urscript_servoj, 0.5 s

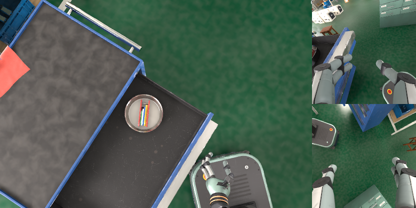R joints 51 11 67 30 -111 -16, 653 -252 1162, 12 34 -93, 92 30 23, 126, tips 0 -75 146, 12 74 147, -12 74 147. L joints -53 -6 119 45 -24 5, 285 153 922, 74 -26 -61, -54 -78 -31, 56, tips 0 38 145, 12 -36 146, -12 -36 146. Torso joints 886. Camera 402 355 2117, 12 -2 -99, -22 -98 -1
servoj([0.8833, 0.1992, 1.1711, 0.5263, -1.9346, -0.2770]) # right
rq_move(0) # right
set_thumb([0.000, -0.075, 0.146]) # right
set_index([0.012, 0.074, 0.147]) # right
set_middle([-0.012, 0.074, 0.147]) # right
servoj([-0.9279, -0.1120, 2.0850, 0.7849, -0.4200, 0.0946]) # left
rq_move(141) # left
set_thumb([0.000, 0.038, 0.145]) # left
set_index([0.012, -0.036, 0.146]) # left
set_middle([-0.012, -0.036, 0.146]) # left
set_torso([0.886])

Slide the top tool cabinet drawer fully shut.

servoj([0.8827, 0.1990, 1.1726, 0.5263, -1.9353, -0.2764]) # right
servoj([-0.9117, -0.0915, 2.0490, 0.8307, -0.4088, 0.0666]) # left
set_thumb([0.000, 0.037, 0.145]) # left
